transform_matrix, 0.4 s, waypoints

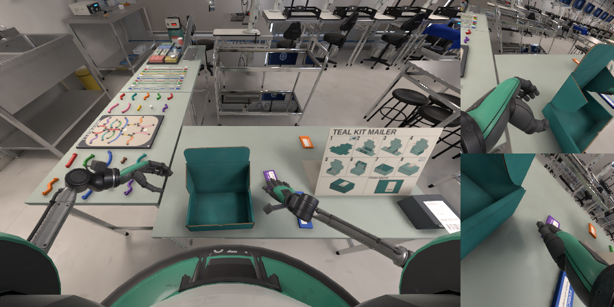R 327 -193 784, -8 -1 -100, 99 10 -8, 31, tips 56 104 75, 27 143 97, 4 155 100, -18 145 98, -40 123 85. L 353 235 939, -18 -74 -64, -98 16 8, 57, tips 15 -10 124, 20 -83 125, 4 -83 125, -12 -83 122, -28 -85 109. Base. Head 0 50. Camera 85 0 1428, 63 0 -78, 0 -100 0
right matrix: -0.105 0.991 -0.078 0.327 0.994 0.105 -0.012 -0.193 -0.004 -0.079 -0.997 0.784; gripper: 0.031; thumb: 0.056 0.104 0.075; index: 0.027 0.143 0.097; middle: 0.004 0.155 0.100; ring: -0.018 0.145 0.098; little: -0.040 0.123 0.085
left matrix: -0.040 -0.983 -0.177 0.353 -0.648 0.160 -0.744 0.235 0.760 0.085 -0.644 0.939; gripper: 0.057; thumb: 0.015 -0.010 0.124; index: 0.020 -0.083 0.125; middle: 0.004 -0.083 0.125; ring: -0.012 -0.083 0.122; little: -0.028 -0.085 0.109
base: 0.000 0.000 0.000
head: -0.001 0.873

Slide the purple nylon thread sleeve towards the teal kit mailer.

right matrix: -0.110 0.988 -0.104 0.313 0.994 0.109 -0.012 -0.191 -0.001 -0.105 -0.994 0.781; gripper: 0.015; thumb: 0.056 0.104 0.074; middle: 0.006 0.146 0.109
left matrix: -0.040 -0.983 -0.177 0.354 -0.649 0.160 -0.744 0.235 0.760 0.085 -0.644 0.939; index: 0.021 -0.083 0.125
